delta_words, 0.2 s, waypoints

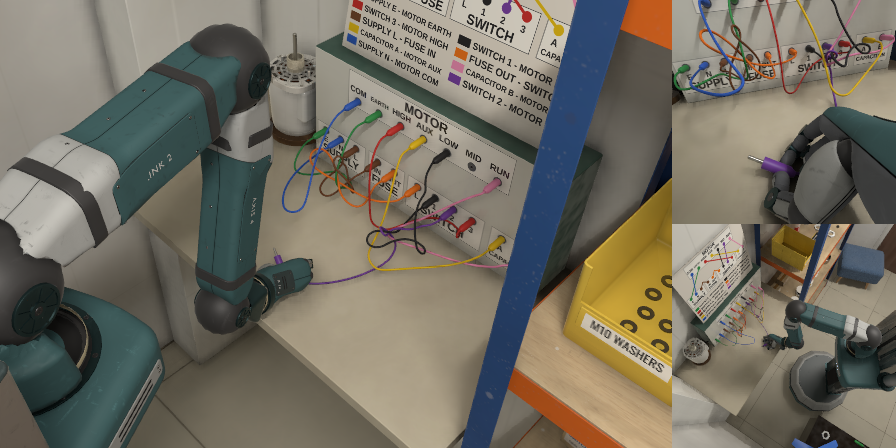R -83 920 838, -19 67 72, 97 -1 26, 0, tips 18 36 105, 19 57 107, 6 44 63. Base. Camera 1717, 1 70 72, 100 -1 0

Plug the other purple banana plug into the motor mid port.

R right 10 up 20 near 10 tipaway 0 close 1t502515492i503485491m500500501 B500500500
